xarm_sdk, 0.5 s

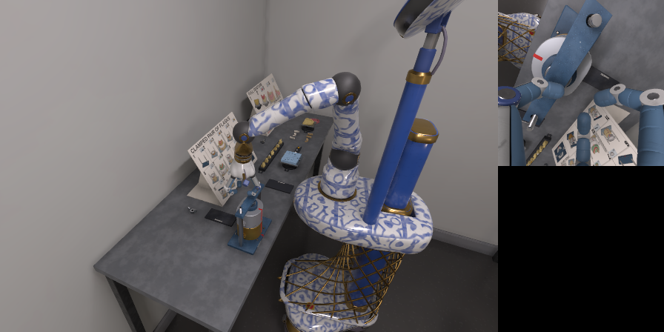R 415 218 210, 6 0 -100, 99 -11 6, 37, tips 0 -31 135, 18 16 130, -19 16 130. Base. Camera 177 995 902, 21 -79 -58, -97 -26 0
arm.set_servo_cartesian([415.3, 217.8, 209.9, 176.8, -0.2, 83.4])
arm.set_gripper_position(223)
arm.move_thumb(0.0, -31.4, 134.7)
arm.move_index(18.5, 15.6, 129.9)
arm.move_middle(-18.7, 15.5, 129.6)
base.move(0.0, 0.0, 0.0)

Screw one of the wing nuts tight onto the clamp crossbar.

arm.set_servo_cartesian([549.9, 199.0, 177.5, 178.1, 0.3, 95.3])
arm.set_gripper_position(264)
arm.move_thumb(0.0, -29.1, 132.5)
arm.move_index(24.7, 14.3, 132.3)
arm.move_middle(-24.7, 14.8, 132.1)
